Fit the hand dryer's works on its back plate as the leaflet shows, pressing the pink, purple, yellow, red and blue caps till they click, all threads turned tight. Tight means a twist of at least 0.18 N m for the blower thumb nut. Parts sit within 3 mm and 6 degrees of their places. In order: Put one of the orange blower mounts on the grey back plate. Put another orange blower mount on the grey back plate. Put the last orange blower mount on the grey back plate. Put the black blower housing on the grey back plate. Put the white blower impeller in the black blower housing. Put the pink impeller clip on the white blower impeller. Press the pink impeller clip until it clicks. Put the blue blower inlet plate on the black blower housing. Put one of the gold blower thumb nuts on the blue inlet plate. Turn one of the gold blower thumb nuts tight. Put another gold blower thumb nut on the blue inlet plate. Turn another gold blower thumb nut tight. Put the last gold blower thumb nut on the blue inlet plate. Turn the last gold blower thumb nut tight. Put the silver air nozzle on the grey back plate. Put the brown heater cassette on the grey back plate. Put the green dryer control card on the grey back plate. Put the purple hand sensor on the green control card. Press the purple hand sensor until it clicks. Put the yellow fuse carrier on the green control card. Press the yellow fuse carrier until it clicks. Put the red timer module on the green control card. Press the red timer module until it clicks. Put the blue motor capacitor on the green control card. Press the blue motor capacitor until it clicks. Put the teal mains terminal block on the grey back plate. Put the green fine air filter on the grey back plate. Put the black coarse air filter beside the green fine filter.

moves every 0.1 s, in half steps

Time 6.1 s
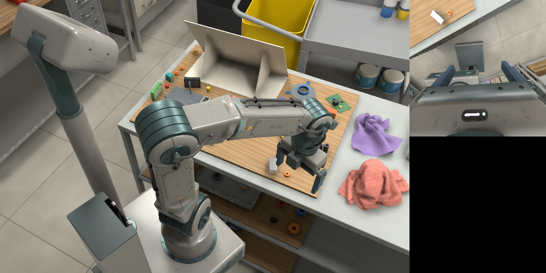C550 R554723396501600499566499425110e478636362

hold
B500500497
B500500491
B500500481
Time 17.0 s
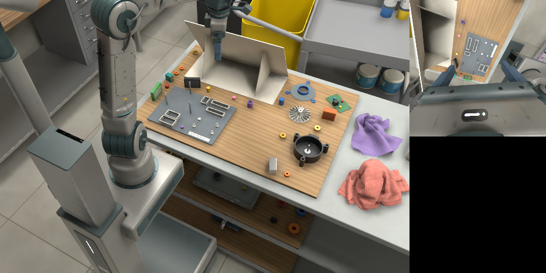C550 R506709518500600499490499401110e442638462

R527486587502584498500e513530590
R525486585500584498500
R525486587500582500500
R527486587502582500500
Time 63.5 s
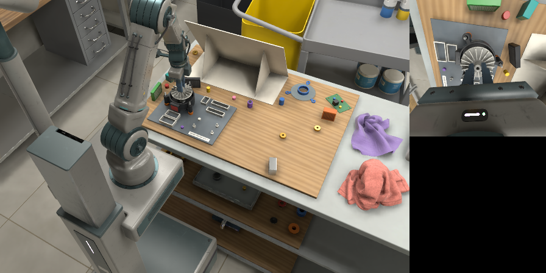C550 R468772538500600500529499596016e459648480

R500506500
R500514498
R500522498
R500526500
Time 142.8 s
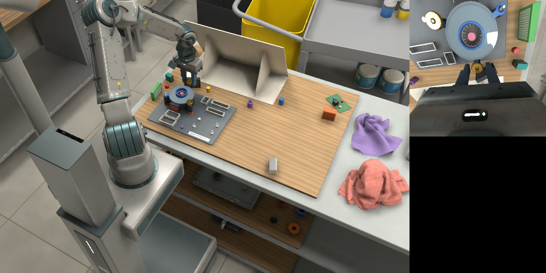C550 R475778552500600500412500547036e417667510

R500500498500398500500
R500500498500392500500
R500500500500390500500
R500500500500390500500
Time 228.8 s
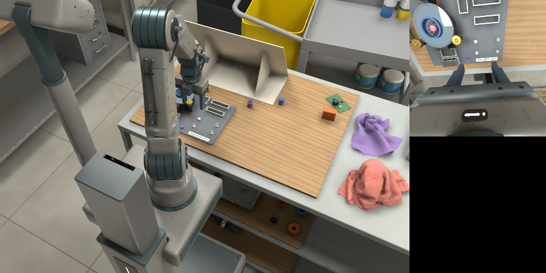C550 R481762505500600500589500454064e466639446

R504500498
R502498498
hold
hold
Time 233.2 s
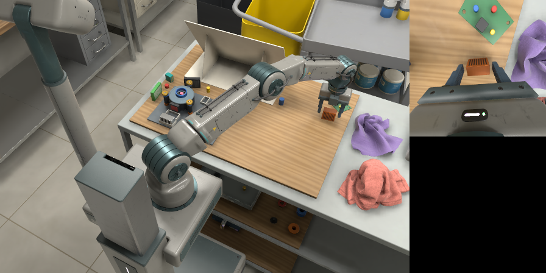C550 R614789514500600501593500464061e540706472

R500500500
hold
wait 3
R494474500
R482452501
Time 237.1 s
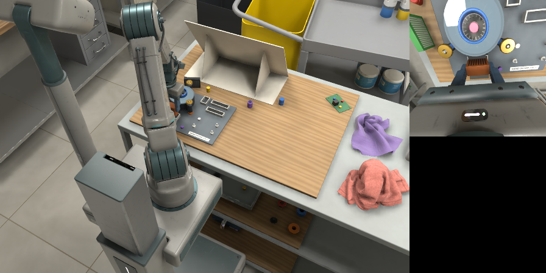C550 R457781520500600500588500453049e454650470

hold
hold
R502508498500502500500
R502514498
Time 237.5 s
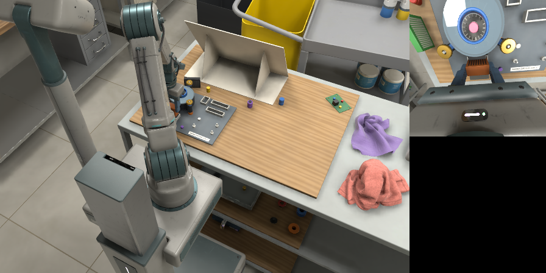C550 R457782520500600500588500452049e454650470

R502516500
R502516500
R500516500
R500516500
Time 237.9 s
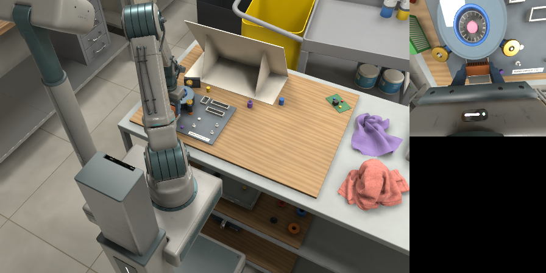C550 R457786520500600500588500452049e454652473

R500510500
hold
hold
R500502500500500500510
R500502500500500500509
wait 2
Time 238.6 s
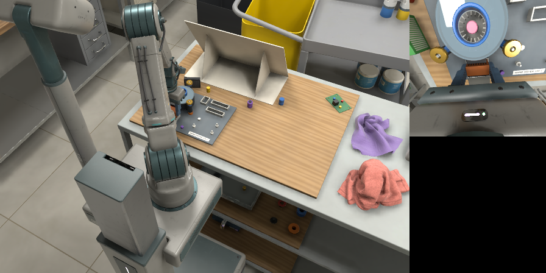C550 R457787520500600501588500452049e454653474

hold
hold
R500486500
R500462500
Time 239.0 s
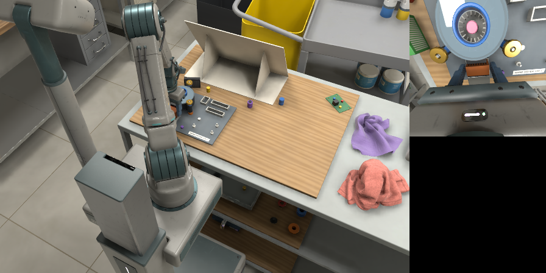C550 R457786520500600500588500452058e454652473

R508436498500496500500
R524418497498488500500
R550426495496478502500
R580454492496468502500
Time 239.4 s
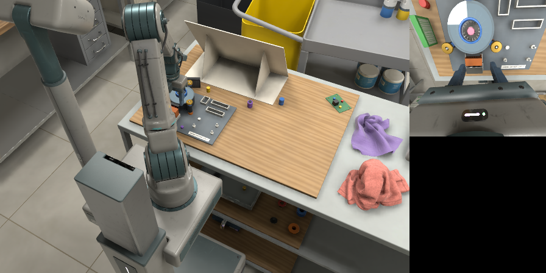C550 R463770519499600499592500460058e458645462

R598482491494460502500
R604500491494456500500
R606508489494454500472
R606510489494454500500
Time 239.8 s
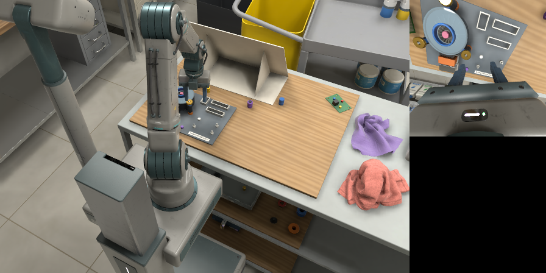C550 R485769517499600495600500492049e469645463

R606510489494456500500
R604510489494456498500
R604508491494456498500e541516517
R606508493494456496500
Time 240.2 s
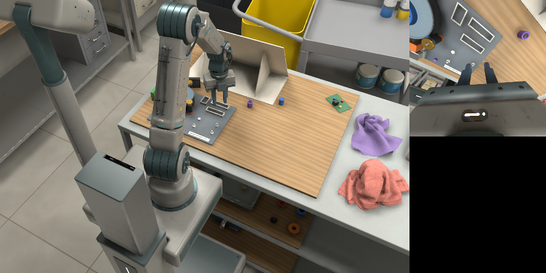C550 R505771515501600491598501521030e480649466

R608510495496454496500
R608510497496454496500
R606508499496456496500
R606508503496456496500
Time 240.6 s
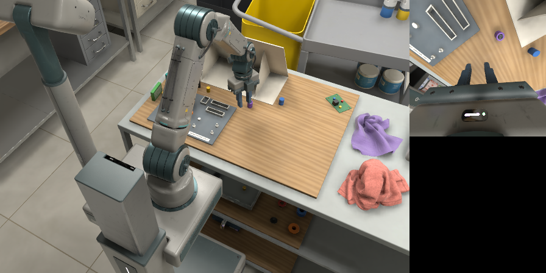C550 R529773515507599489585500553030e491654469

R606508505496454496500
R606510509496454494500
R606508511498456494500
R606508515498456494500
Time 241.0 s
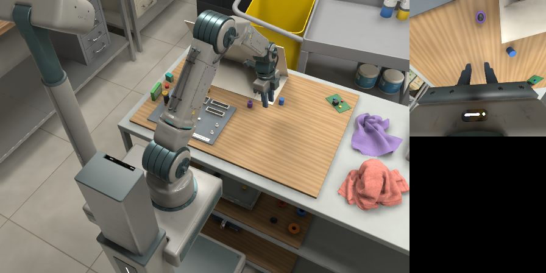C550 R555775517515598489559500581030e503660471

R607508517498454494500
R605510521498454494500
R605510521500456494500
R605510523500456492500
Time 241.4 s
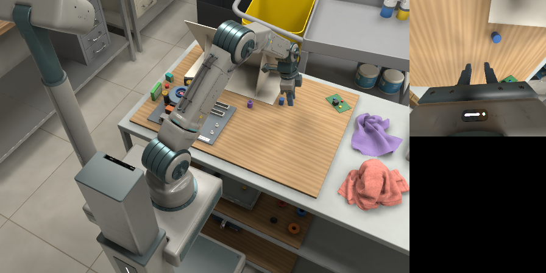C550 R576777520521598493532500595030e516670471

R605508527500454492500
R603508529500454494500
R603508527502456494500
R603510527502456494500
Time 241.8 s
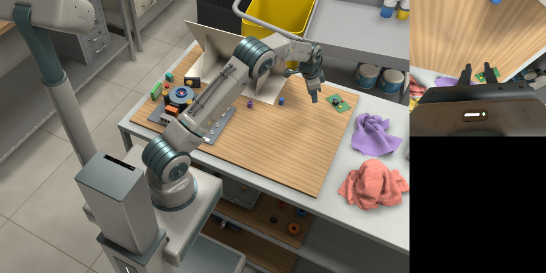C550 R599778526526597500498500600030e530683470

R601510529502454494500
R599510531504454494500
R581512524504464494500
R548520515502478496500
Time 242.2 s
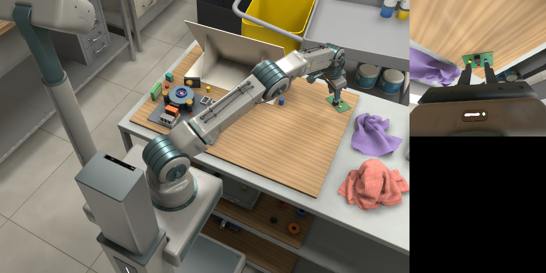C550 R623781531528595511464500593030e541704469

R520520509502490498500
hold
R502502502
hold
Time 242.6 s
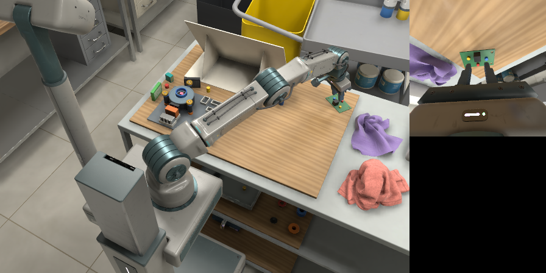C550 R626784532528595513460499592030e543710469

hold
R500516500
R500530500500498498500
R500536500
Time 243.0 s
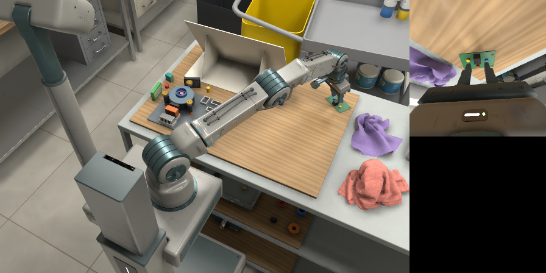C550 R626786532529595513460499591030e543711470

R500530500
R500518500
hold
hold
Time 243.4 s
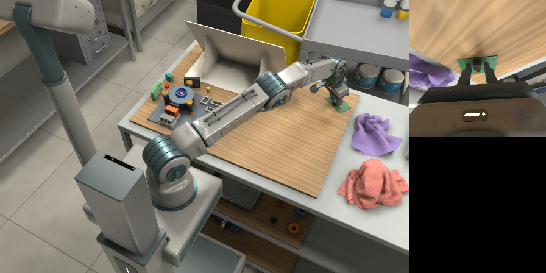C550 R626791533529595513459500591030e543713470

R500500500500500500479
R500500500
hold
hold
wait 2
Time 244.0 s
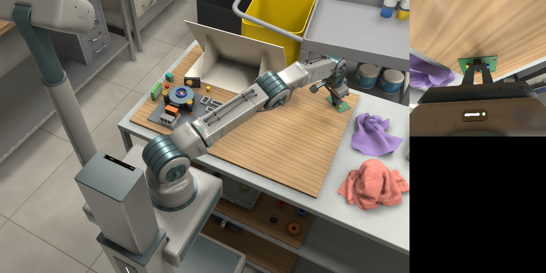C550 R626791533529595513459500591017e543713470

R496476498500504500500
R486452494500508500500
R457446483500524500500
R429458468500542500500
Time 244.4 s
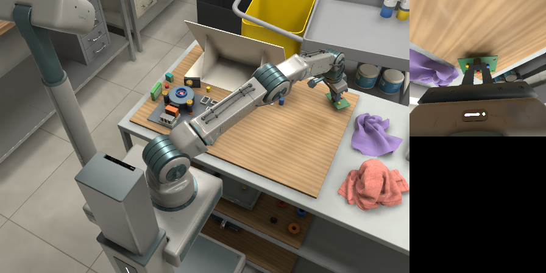C550 R621784531530595511467499594017e541702469

R411472461500552500500e436384512
R403486457500554502500e429406522
R401494457498556502500e427424524
R401494457498558500500
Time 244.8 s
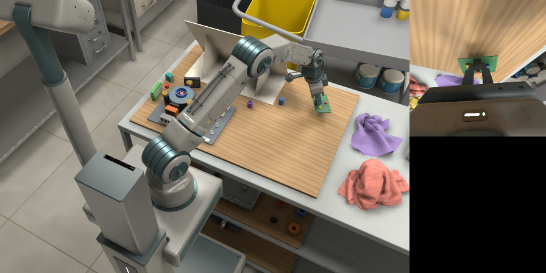C550 R601780522532595499507499600017e526680472

R399492461498558500500
R397492465498558502500
R397494469498558502500
R395494471498558500500
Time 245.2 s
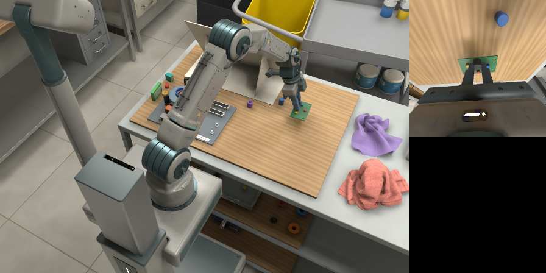C550 R579779514528595485548499588017e510669476

R393494475498558500500
R391494479500558502500
R391494483500556502500
R390494485498556502500
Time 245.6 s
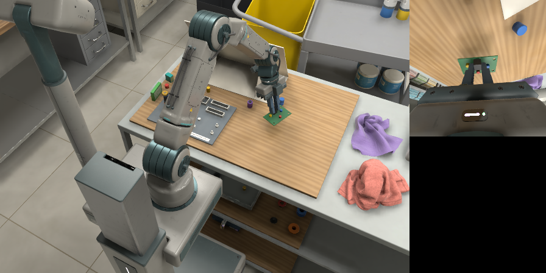C550 R555777509519595475581499559017e497662478

R390494491498558502500
R390494493498558502500
R388494497500556500500
R388494501500556500500
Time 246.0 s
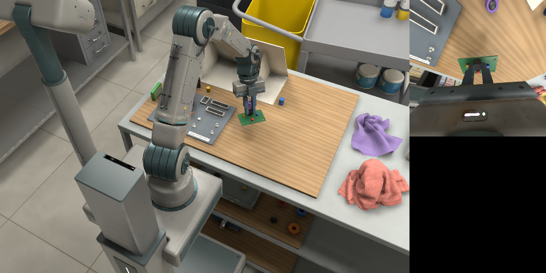C550 R531776506507595469598499520017e486658477

R388494503500556502500
R390496503498556504500
R390494505498556502500e456488495
R392498507500556502500e456488493
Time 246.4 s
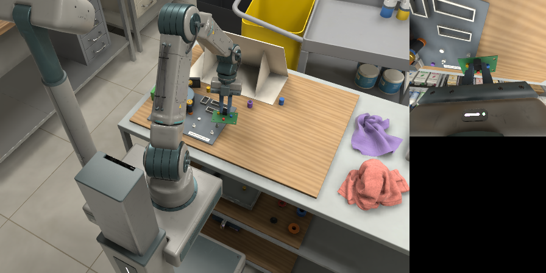C550 R507775507493595469597500477017e476654476

R410514507500546502500
R436530504500532502500
R466536503500516500500
R490532502500506500500
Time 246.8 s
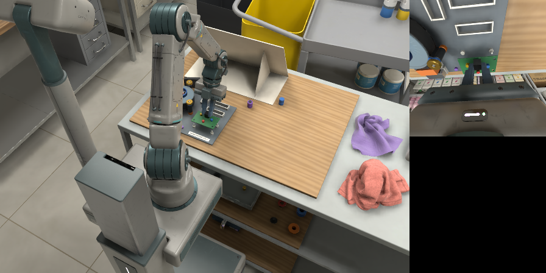C550 R493780507485595472588500453017e472655478

R500520500
hold
hold
hold
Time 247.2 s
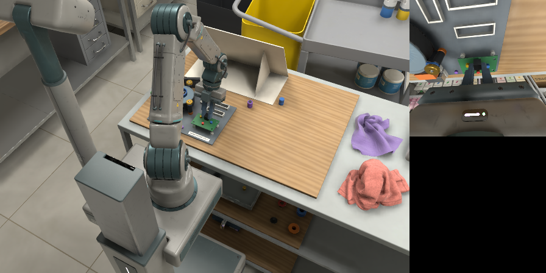C550 R492782507485595472588500452017e472657479

R500506500
R500512500
R500514500
R502514500
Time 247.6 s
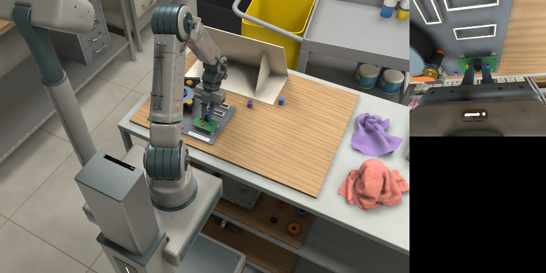C550 R492785507485595472588500452017e473658481

R502514500
R500512500
hold
hold
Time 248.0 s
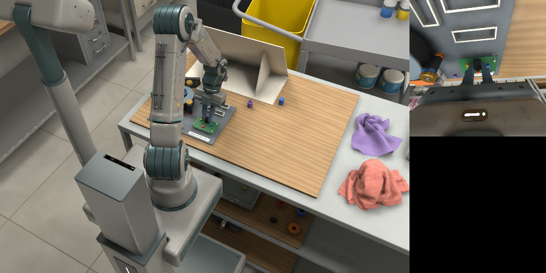C550 R493787508485595472588500452017e473659482

R500502500500500500510
R500502500498500500509
hold
hold
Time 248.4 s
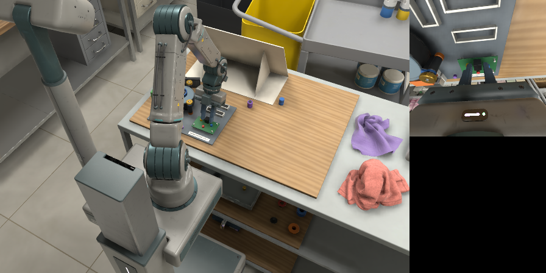C550 R493787508485594471588500452026e473659482

R500496498
R500478500
R506458504502500500500
R531450517508500498500
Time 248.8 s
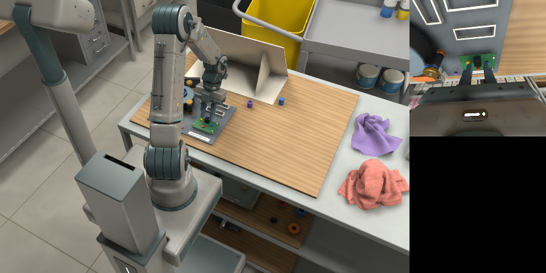C550 R493784508485594471588500453026e473657479

R557454530510500494500
R575472544514500492500
R581492550516500492500
R587500549516500492500
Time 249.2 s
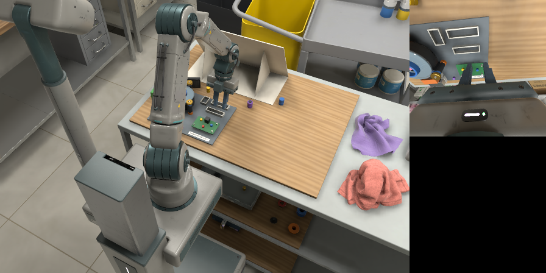C550 R508776517490598481588500452026e477656478

R589500549516500492512
R587500549518500491500
R585502550518500489500
R581510546516502490500
